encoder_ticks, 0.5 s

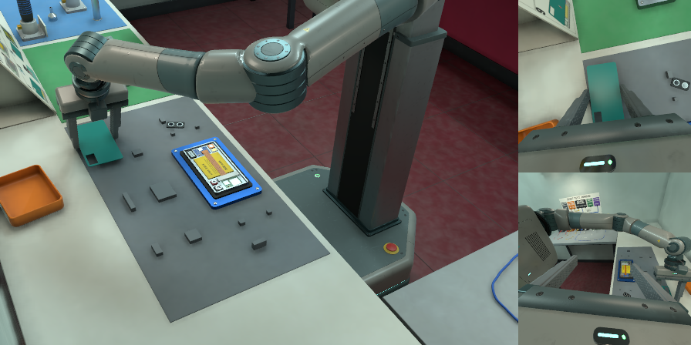R joints 50 34 -15 117 -61 89 -10, 468 -101 341, -21 91 -37, 96 11 -27, 128. L joints 79 18 -87 70 -85 69 -44, 711 -4 23, -2 -38 -92, -100 5 0, 73. Torso joints 660. Base. Camera 934 1023 754, -41 -66 -63, -86 51 4
2621,2432,1878,3381,1353,3056,1937,128,2942,2253,1063,2845,1084,2836,1545,73,660,0,0,2048

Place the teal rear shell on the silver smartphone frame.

2622,2432,1878,3381,1353,3055,1937,128,2965,2341,1068,2990,1083,2849,1614,71,660,0,0,2048
